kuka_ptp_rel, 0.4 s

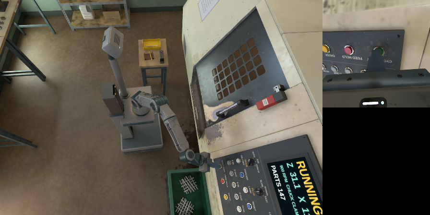R joints 52 34 -20 70 78 50 -93, 502 -605 361, 84 -32 -44, 29 95 -14, 0. Torso joints 511. Base. Camera 127 -704 1545, 7 41 -91, 99 -13 1

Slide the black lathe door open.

PTP_REL {A1 -4.44, A2 -11.68, A3 -1.64, A4 7.94, A5 -6.33, A6 -0.41, A7 5.75}
GRIP(0.1)
SET_base({forward 0.3, left 0.0, turn_left 0.23})
